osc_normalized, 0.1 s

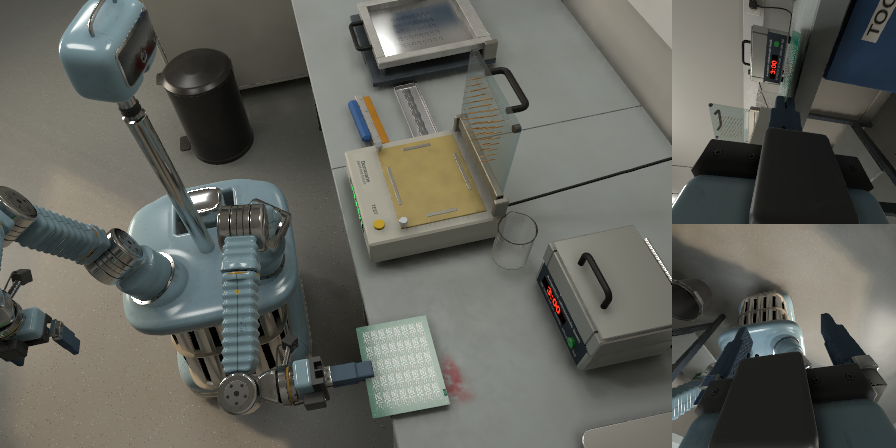R 425 -203 928, 0 0 -100, 0 -100 0, 94. L 586 376 912, 3 100 1, 0 1 -100, 1. Camera 915 353 1830, -58 2 -81, 18 98 -10

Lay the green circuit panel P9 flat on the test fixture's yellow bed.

[0.000, 0.000, 0.000, 0.000, 0.000, 0.000, -1.00, -0.062, 0.028, 0.112, -0.024, -0.001, 0.000, 1.00]
